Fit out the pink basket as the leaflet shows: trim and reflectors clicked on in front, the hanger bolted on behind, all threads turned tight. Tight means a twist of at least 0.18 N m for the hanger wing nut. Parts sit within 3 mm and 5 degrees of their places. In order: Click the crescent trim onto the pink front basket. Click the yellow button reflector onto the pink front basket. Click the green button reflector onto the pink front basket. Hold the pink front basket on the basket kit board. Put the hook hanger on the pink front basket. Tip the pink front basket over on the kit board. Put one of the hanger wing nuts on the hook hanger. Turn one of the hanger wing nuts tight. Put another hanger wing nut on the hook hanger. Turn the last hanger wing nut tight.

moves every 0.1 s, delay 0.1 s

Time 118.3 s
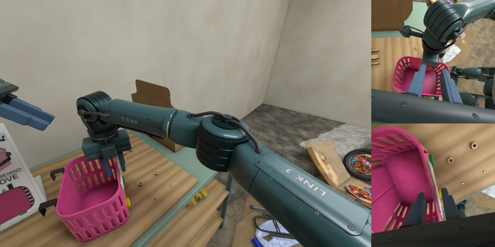C529 R441592334500600500589500546030e510543305 L419543323568569525540493409027e363543247

R500475500
R500464500
R500459500
R500463500
R500472500
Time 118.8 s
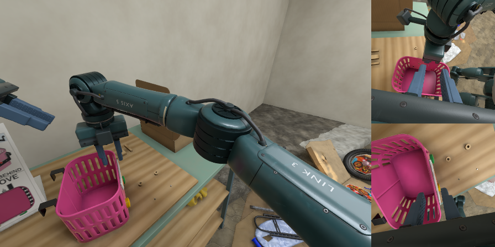C529 R441576334500600500589500546030e508534303 L419543323568569525540493409027e363543247

R500485500
R500495501
hold
hold
hold
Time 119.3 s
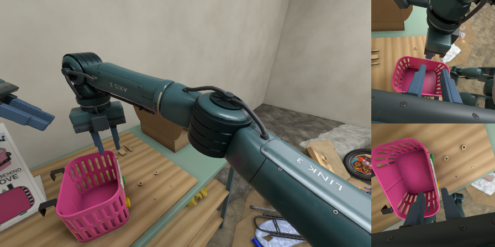C529 R441571334500600500589500546030e507532301 L419543323568569525540493409027e363543247

hold
hold
R499501500
hold
R500501500
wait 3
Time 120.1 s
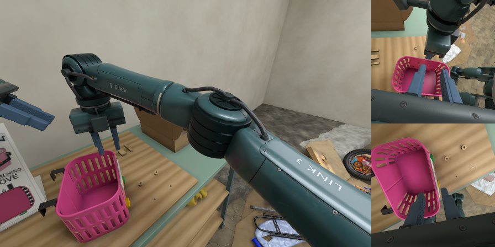C529 R441571334500600500589500546030e507532301 L419543323568569525540493409027e363543247

hold
hold
hold
hold
hold
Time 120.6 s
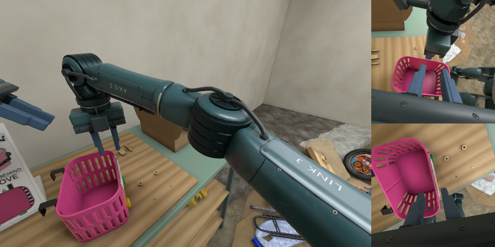C529 R441571334500600500589500546030e507532301 L419543323568569525540493409027e363543247

hold
hold
